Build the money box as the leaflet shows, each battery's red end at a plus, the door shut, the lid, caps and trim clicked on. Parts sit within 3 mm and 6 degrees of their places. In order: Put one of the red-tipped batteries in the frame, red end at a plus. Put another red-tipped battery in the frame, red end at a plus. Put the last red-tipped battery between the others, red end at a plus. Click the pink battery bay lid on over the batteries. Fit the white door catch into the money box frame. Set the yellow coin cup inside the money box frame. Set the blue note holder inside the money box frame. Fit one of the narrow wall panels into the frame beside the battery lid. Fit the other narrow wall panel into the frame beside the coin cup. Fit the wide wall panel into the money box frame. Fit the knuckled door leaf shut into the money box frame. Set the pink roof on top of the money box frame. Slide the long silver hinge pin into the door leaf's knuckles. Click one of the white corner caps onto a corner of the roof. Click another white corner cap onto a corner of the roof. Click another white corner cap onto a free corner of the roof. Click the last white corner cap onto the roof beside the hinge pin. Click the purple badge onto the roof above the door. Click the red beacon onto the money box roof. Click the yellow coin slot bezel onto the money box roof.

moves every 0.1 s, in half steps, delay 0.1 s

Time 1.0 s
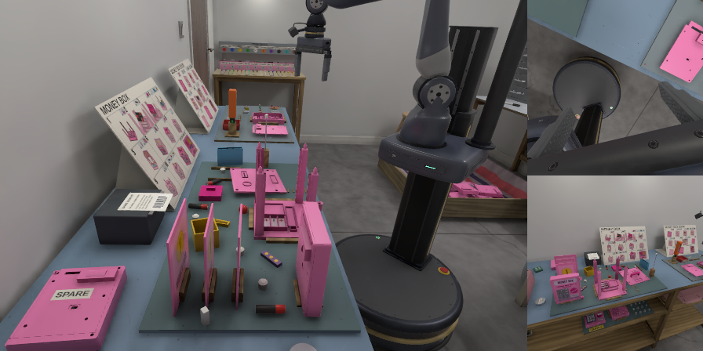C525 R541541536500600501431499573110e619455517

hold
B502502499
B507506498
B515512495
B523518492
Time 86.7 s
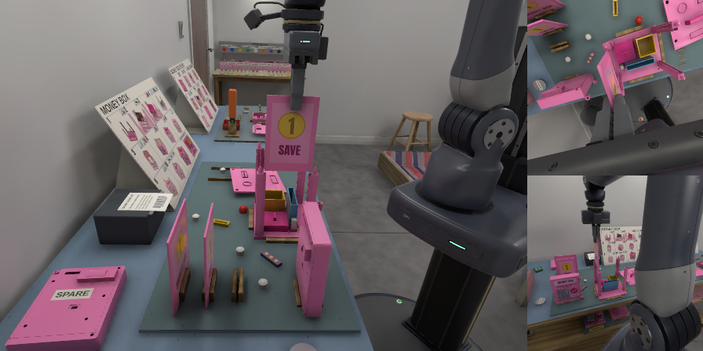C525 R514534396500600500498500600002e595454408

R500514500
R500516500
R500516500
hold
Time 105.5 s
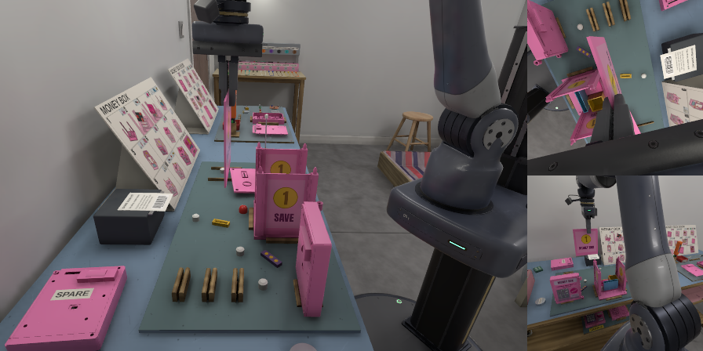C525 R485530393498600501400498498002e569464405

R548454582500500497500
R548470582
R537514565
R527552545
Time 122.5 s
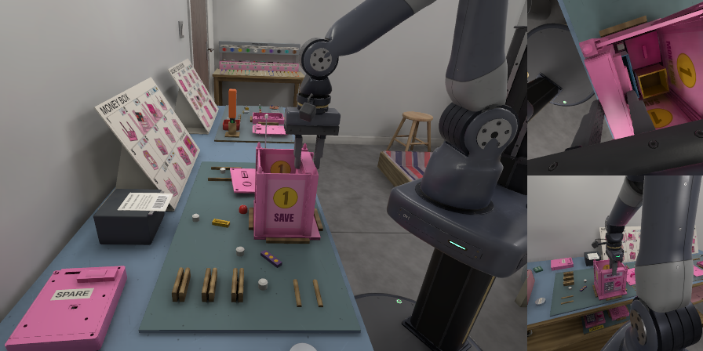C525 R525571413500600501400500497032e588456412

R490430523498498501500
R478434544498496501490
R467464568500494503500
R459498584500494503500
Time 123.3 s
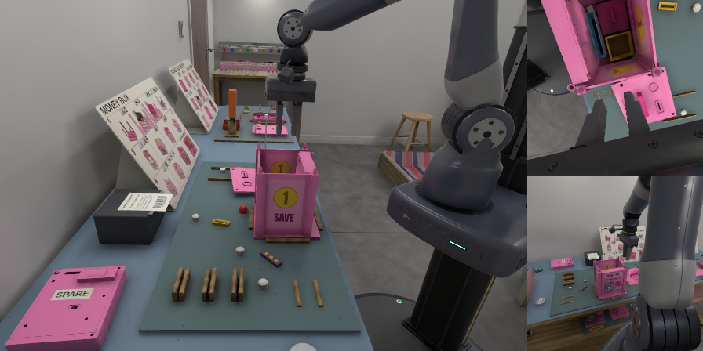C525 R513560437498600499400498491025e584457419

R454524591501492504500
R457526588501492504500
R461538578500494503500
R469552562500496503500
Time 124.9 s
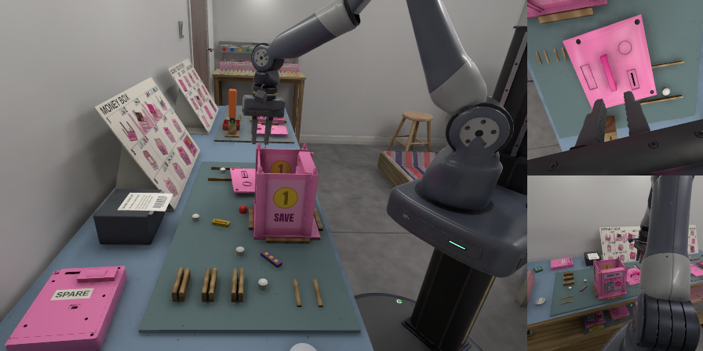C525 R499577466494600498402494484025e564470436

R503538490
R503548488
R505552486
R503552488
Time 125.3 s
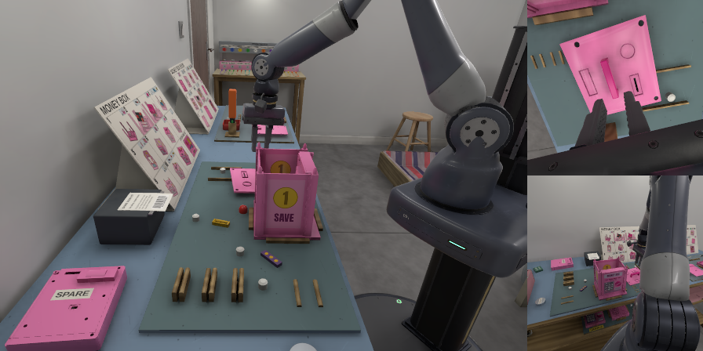C525 R499584464494600498402494484025e562472436

R504552489
R504548492
R502544496
R502536499
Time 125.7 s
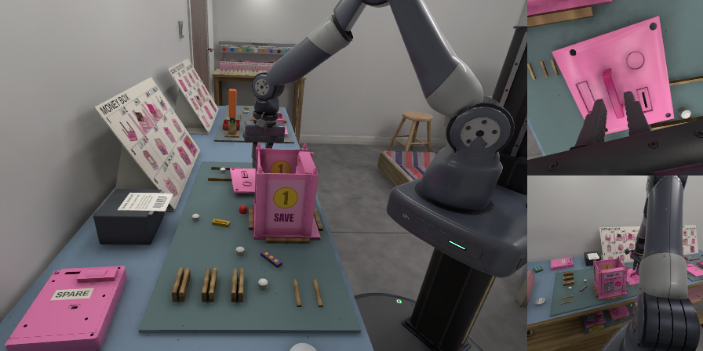C525 R500595462494600498402494484025e557477438

R502530499
R502518499
hold
hold
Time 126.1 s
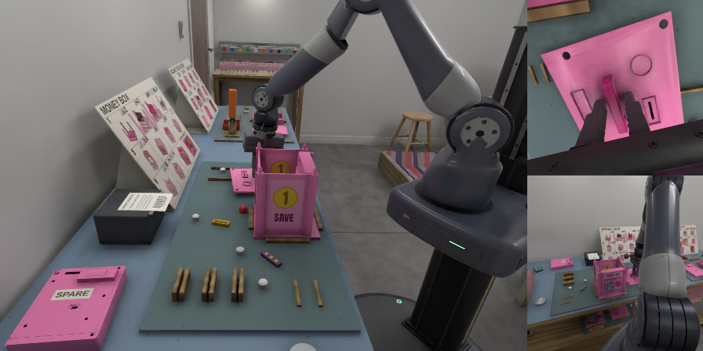C525 R500602462494600498402494484025e554480439

R500498500500500500475
hold
hold
hold
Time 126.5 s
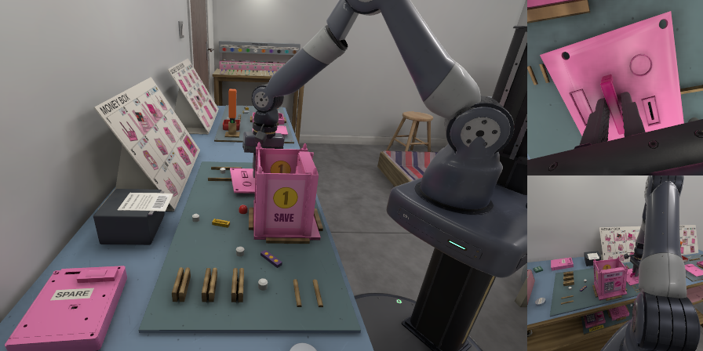C525 R500602462494600498402494484014e554480439

hold
hold
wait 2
R503474500
R503446500
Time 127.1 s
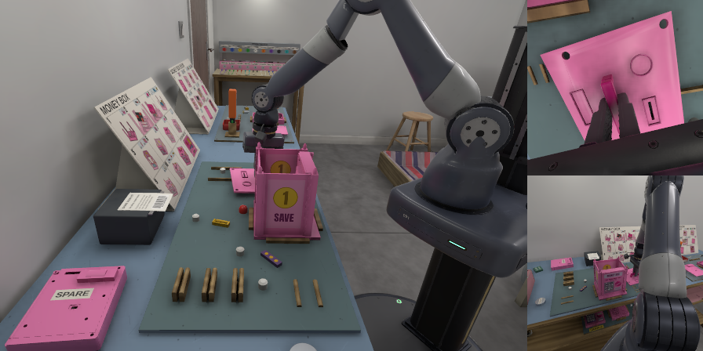C525 R500602462494600498402494484011e554480439

R502420499
R500404500
R500398500
R502398499
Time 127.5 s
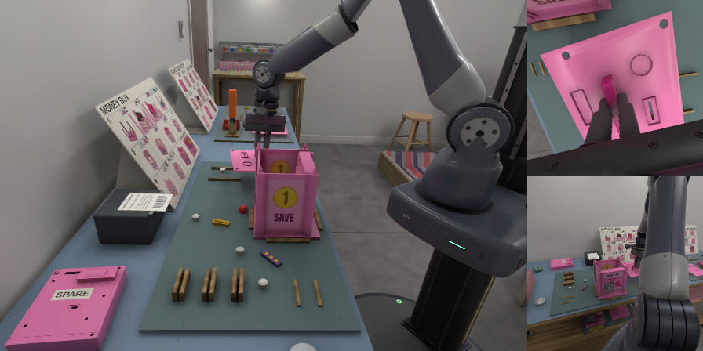C525 R500584462494600498402494484011e561472435

R504398492
R505402481
R514414459499502498500
R522428440500506497500
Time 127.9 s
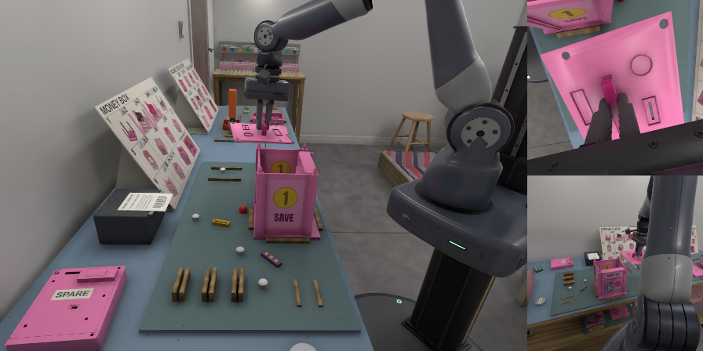C525 R501562459494600498401494484011e571465430

R529448423502506496500
R530466411502506496500
R532478407500508497500
R535482408500508497500
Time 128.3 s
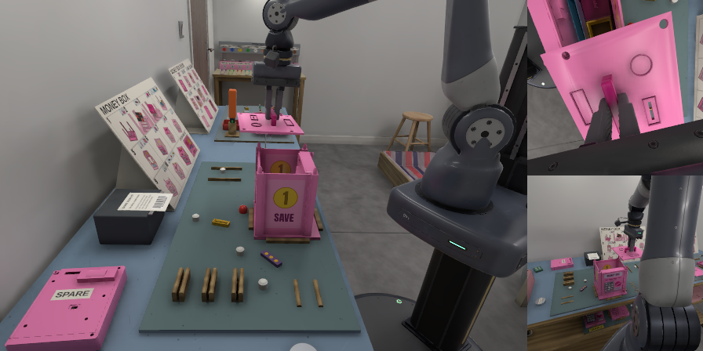C525 R507552442496600500401496489011e581459421

R534482406499508496500
R532486407499508496500
R530504414500506497500
R527522424500506497500
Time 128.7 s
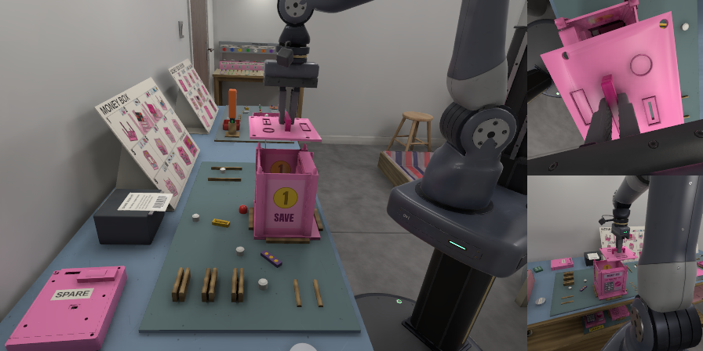C525 R514549421499600501400499495011e590455414

R518534454
R507538482
R502526496
hold
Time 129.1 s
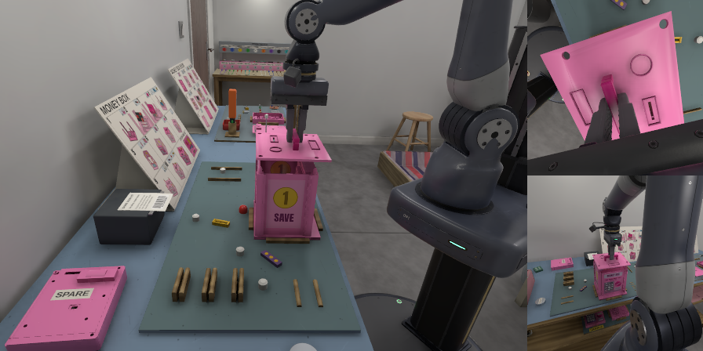C525 R517557413500600501400500497011e590455412

hold
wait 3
R500500503
hold
hold
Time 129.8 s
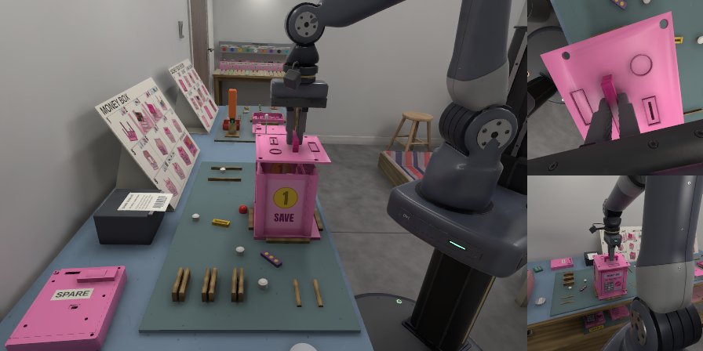C525 R517557413500600501400500497011e590455412

hold
R500506500
R501516502502500499500
R501520502
R500520500
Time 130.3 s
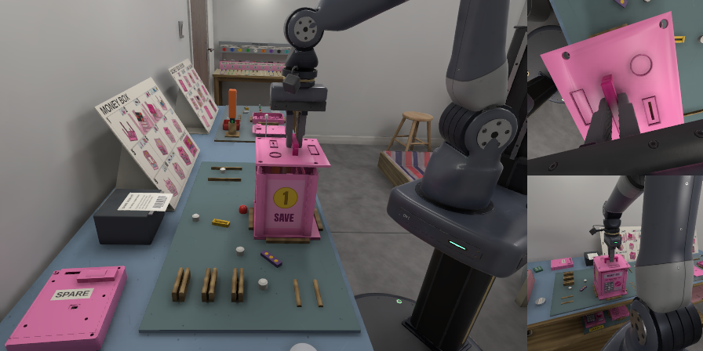C525 R517559413500600502400500497011e589456412

R500518500
R500516500
R501510502
hold
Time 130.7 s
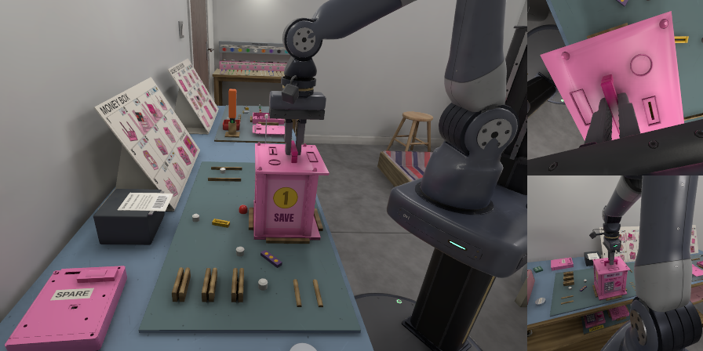C525 R517563413500600502400500497011e586456411

hold
hold
R500500500500500500510
R500500500500500500506
hold
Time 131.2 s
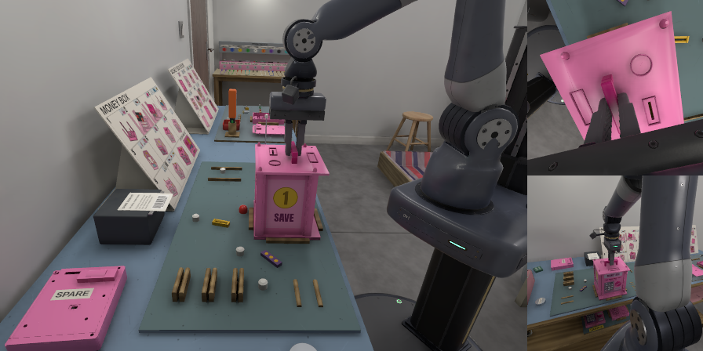C525 R517563413500600501400500497016e586456412

hold
hold
hold
R503474500500500500503
R500452507500502500507
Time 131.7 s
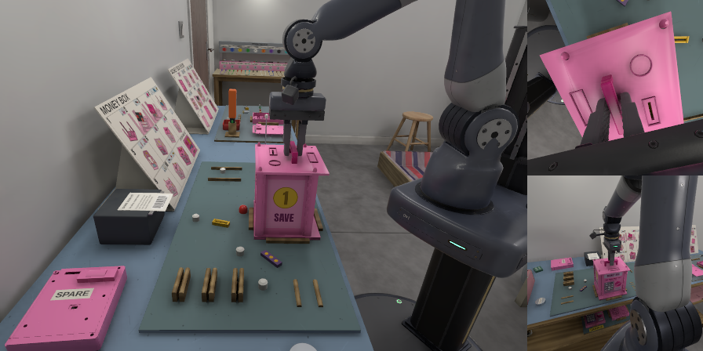C525 R517563413501600501400501497017e586456412

R494454538500510500500
R488470570500520500500
R485486592500526500500
R485496599500528500500
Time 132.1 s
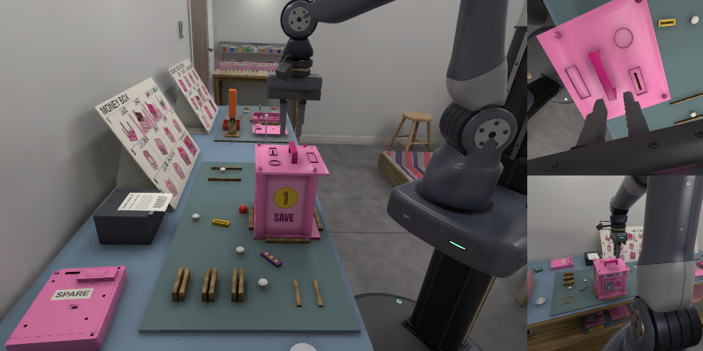C525 R515554423500600501400500508024e589456413

R484502601500530500500
R482500602500530500500
R482500602500528500500
R482500602501528502500
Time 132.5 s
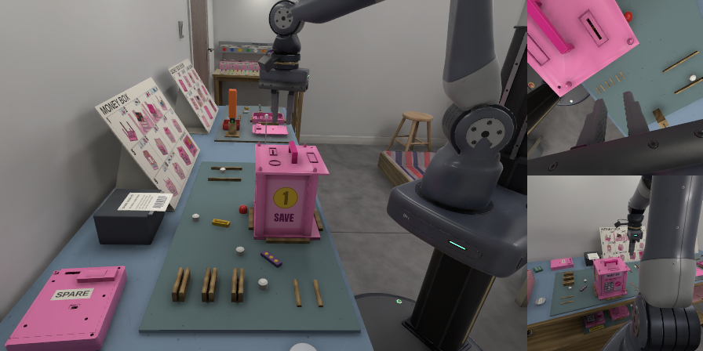C525 R512554445501600500404501529024e584458420

R484500601503530500500
R484500601502530499500
R483502599500528500500
R484502598501528502500
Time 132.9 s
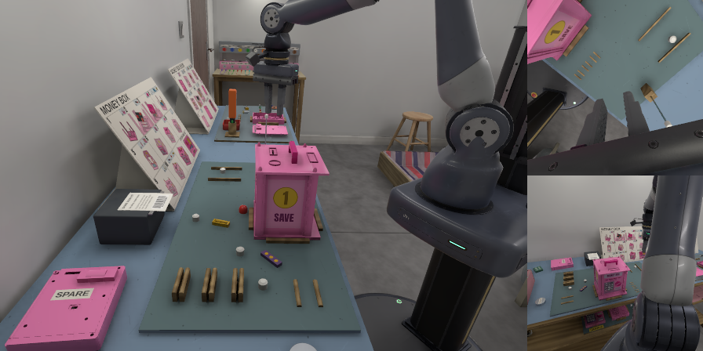C525 R508555468501600500413501550024e577462430

R484500598501528502500
R487498591500526500500
R489500571500520500500
R492500549503514500500
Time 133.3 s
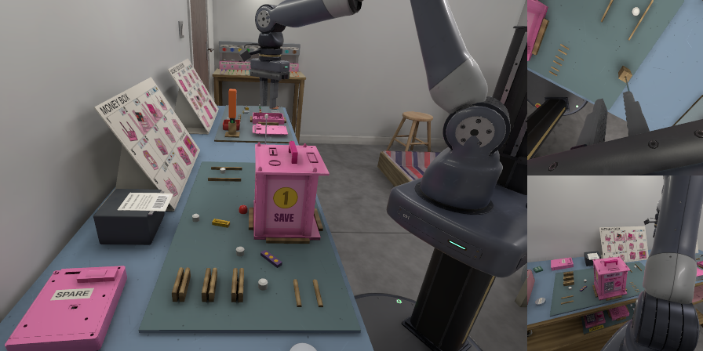C525 R504555488501600500425501566024e570469441

R495500524503508500500
R500498507
hold
hold
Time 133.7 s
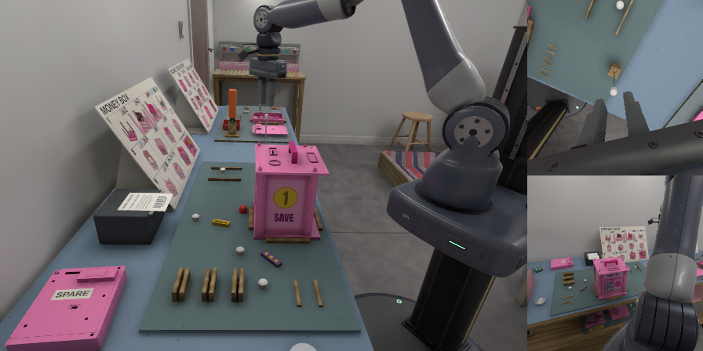C525 R504555493501600501428500570024e568472445

hold
hold
R500500497
R502500496
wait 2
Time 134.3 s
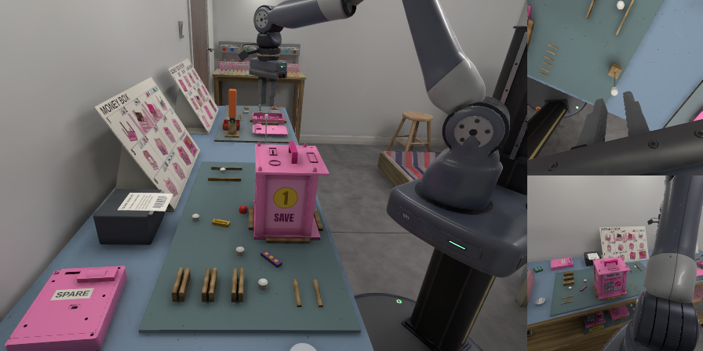C525 R504555493501600501428500570024e568471444

hold
R502520499
R502540499
R502546499
R502538499
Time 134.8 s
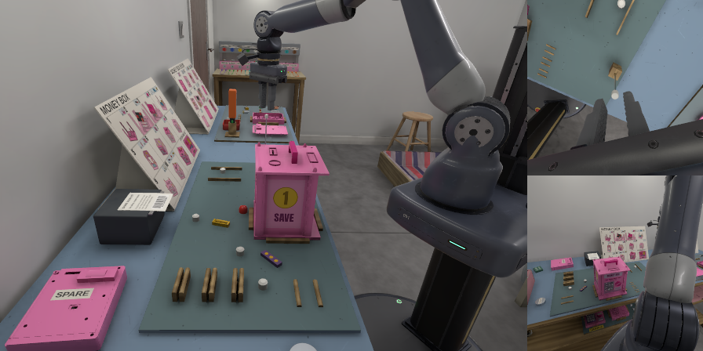C525 R504559493501600501428500570024e567472445

R502522499
hold
hold
R502498499500500500482
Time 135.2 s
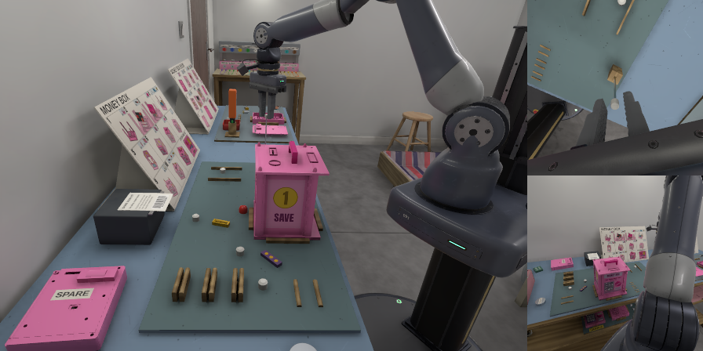C525 R504565493501600501428500570024e566473446

hold
hold
hold
hold
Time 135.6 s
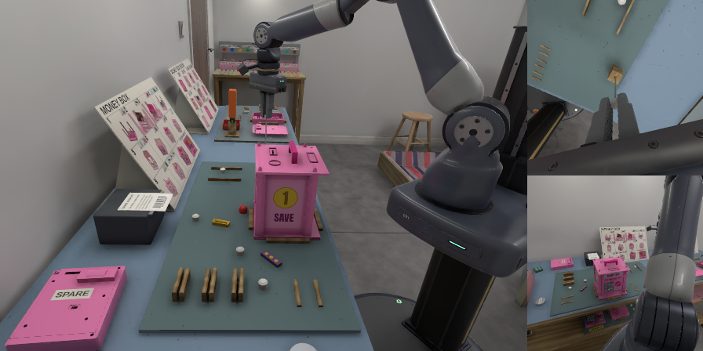C525 R504565493501600501428500570010e566473446

hold
R502500499500500500496
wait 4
R502474499
R502446499
R500418497
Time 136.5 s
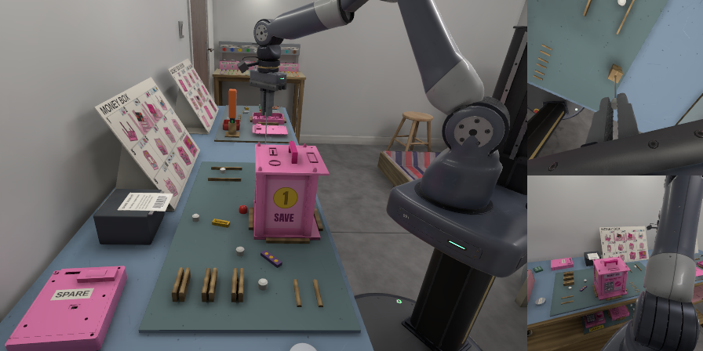C525 R504561493501600501428500570009e566473445

R502404496500502500500
R506400485500508500500
R513404470500514500500
R521418449500522500500
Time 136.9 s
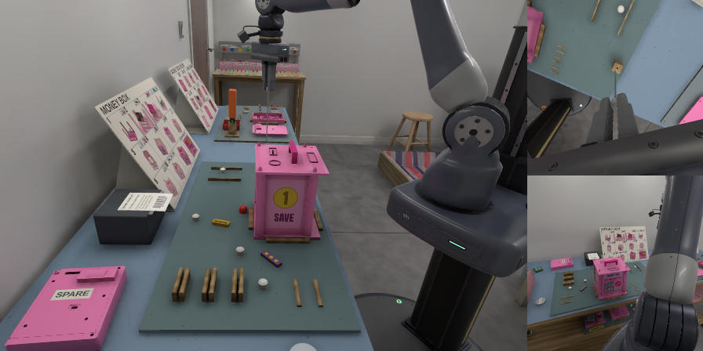C525 R505541490501600501431500573009e571469442

R531434431500530500500
R535450418500538500500
R538464411500542500500
R538470408499542498500
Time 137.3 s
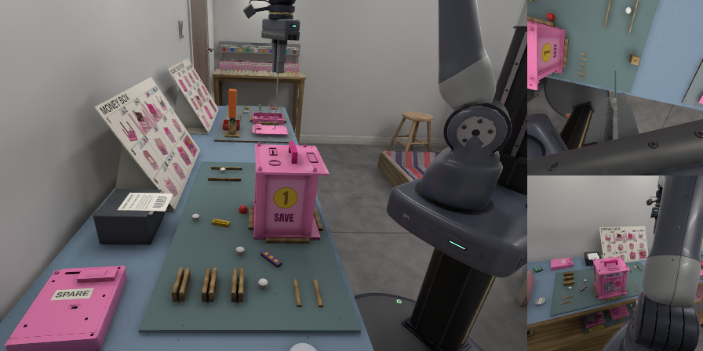C525 R511528475500600501451499587009e581461432

R539470410497542500500
R539470410498544501500
R539470410500544500500
R539470410499542498500
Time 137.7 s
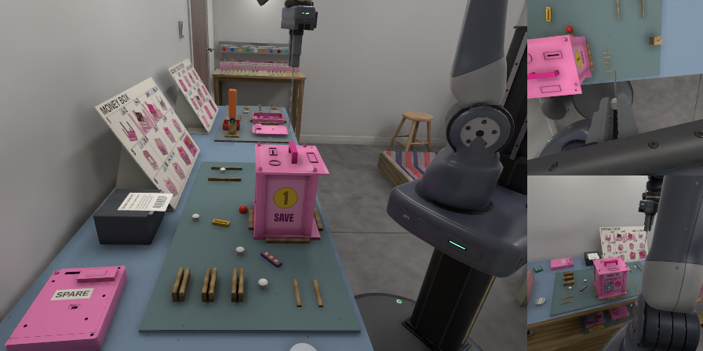C525 R520521455500600501482499598009e594455421

R538472411497542500500
R538474411497542500500
R534480419499538498500
R523500442499528498500
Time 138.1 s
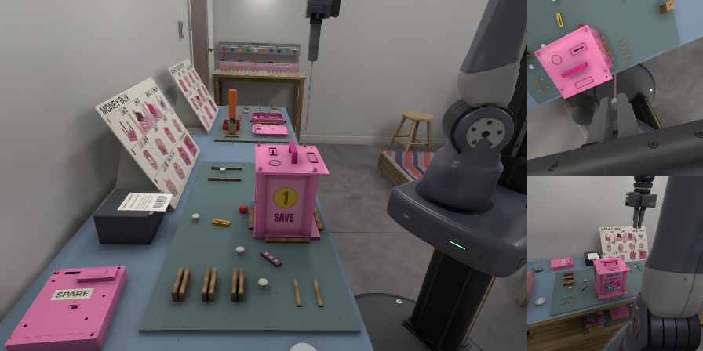C525 R528516436500600501514499599009e607452413

R511522471500514500500
R503520490500506500500
hold
hold
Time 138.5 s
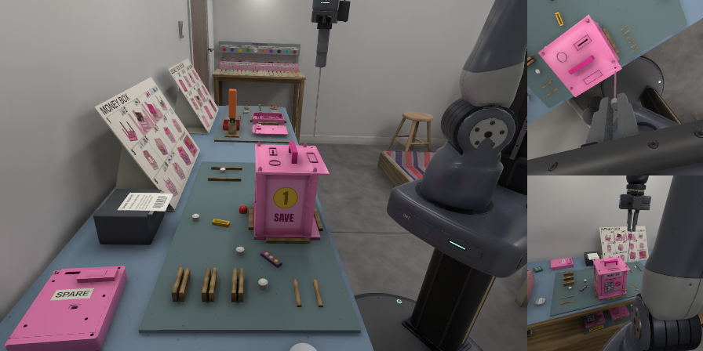C525 R530518430500600501524499597009e612452412

hold
hold
hold
R500500503
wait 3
R498504501
